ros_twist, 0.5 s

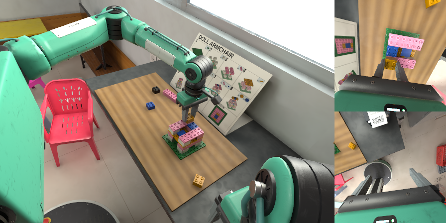R 443 -335 267, 0 0 -100, 0 -100 0, 110. L 615 101 112, 1 0 -100, -98 -18 -1, 31. Base. Camera 288 -346 642, 34 64 -69, 92 -39 8

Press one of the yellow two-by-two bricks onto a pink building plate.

right_twist: {linear: {x: -0.001, y: 0.001, z: 0.000}, angular: {x: 0.00, y: 0.00, z: 0.00}}
right_gripper: {position: 0.110}
left_twist: {linear: {x: 0.002, y: -0.003, z: -0.014}, angular: {x: 0.00, y: 0.00, z: 0.00}}
left_gripper: {position: 0.021}
cmd_vel: {linear: {x: 0.000, y: 0.000}, angular: {z: 0.000}}
